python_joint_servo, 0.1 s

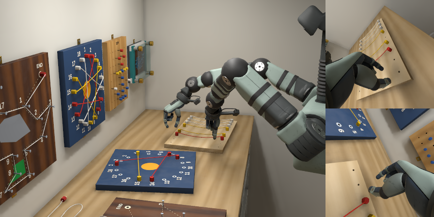R joints 119 8 23 55 1 -36 -40, 693 -116 896, 1 0 -100, 79 61 1, 14, tips 13 21 105, 13 58 106, 5 37 62, -8 34 56. L joints 133 3 48 97 14 -14 -44, 484 -90 892, 0 0 -100, -47 88 0, 14, tips 13 -21 105, 13 -58 106, 6 -36 62, -8 -34 55. Torso joints 602. Base. Camera -120 1492 1482, 45 -85 -27, -88 -47 -1
right.servo_j([2.080, 0.137, 0.395, 0.951, 0.018, -0.630, -0.706])
right.gripper.move(0.014)
right.move_thumb(0.013, 0.021, 0.105)
right.move_index(0.013, 0.058, 0.106)
right.move_middle(0.005, 0.037, 0.062)
right.move_ring(-0.008, 0.034, 0.056)
left.servo_j([2.324, 0.050, 0.829, 1.697, 0.238, -0.247, -0.770])
left.gripper.move(0.014)
left.move_thumb(0.013, -0.021, 0.105)
left.move_index(0.013, -0.058, 0.106)
left.move_middle(0.006, -0.036, 0.062)
left.move_ring(-0.008, -0.034, 0.055)
torso.move(0.602)
base.move(0.000, 0.000, 0.000)

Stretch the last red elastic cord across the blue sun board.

right.servo_j([2.065, 0.178, 0.379, 0.923, -0.029, -0.678, -0.755])
right.move_thumb(0.012, 0.021, 0.105)
right.move_index(0.012, 0.058, 0.105)
left.servo_j([2.252, -0.079, 0.852, 1.495, 0.179, -0.375, -0.850])
left.move_index(0.013, -0.057, 0.105)
left.move_middle(0.006, -0.036, 0.063)
